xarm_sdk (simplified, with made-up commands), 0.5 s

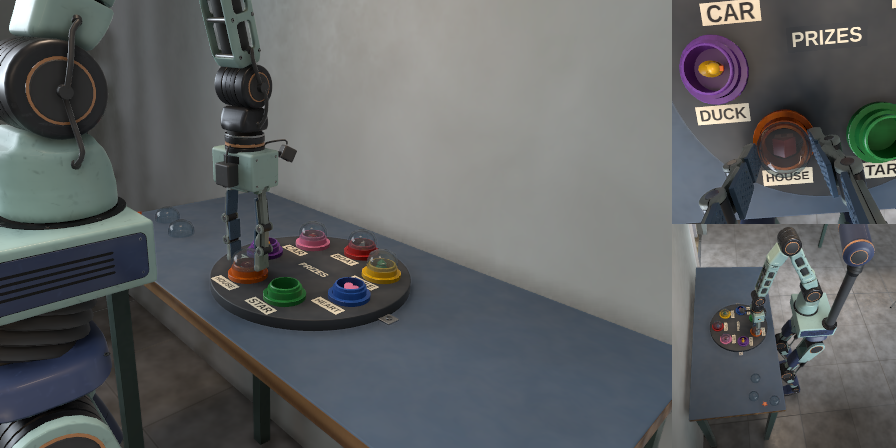R 323 34 61, 0 0 -100, 16 -99 0, 53. Base. Camera -154 -673 412, 66 68 -33, 73 -69 4
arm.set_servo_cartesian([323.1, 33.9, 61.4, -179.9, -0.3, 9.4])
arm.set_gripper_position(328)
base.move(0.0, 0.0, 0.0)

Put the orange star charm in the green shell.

arm.set_servo_cartesian([322.6, 34.7, 62.1, -179.9, -0.3, 9.4])
arm.set_gripper_position(421)
base.move(0.0, 0.1, 0.0)
